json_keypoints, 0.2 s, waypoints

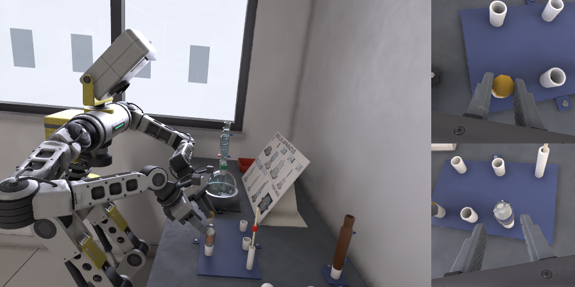R 459 -284 115, 61 26 -75, 40 -92 0, 44. L 482 -110 53, 60 -21 -77, -33 -94 0, 25. Base. Camera 499 -1000 579, -2 96 -29, 99 5 9
{"right": {"points": [385.5, -316.1, 204.8, 446.4, -255.3, 115.3, 471.5, -313.7, 115.3]}, "left": {"points": [409.2, -84.7, 145.8, 474.2, -131.1, 53.4, 489.0, -88.4, 53.5]}, "base": [0.0, 0.0, 0.000]}

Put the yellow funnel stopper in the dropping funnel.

{"left": {"points": [409.2, -84.7, 151.4, 478.3, -119.3, 59.0, 484.9, -100.2, 59.0]}, "base": [0.2, 0.0, 0.000]}
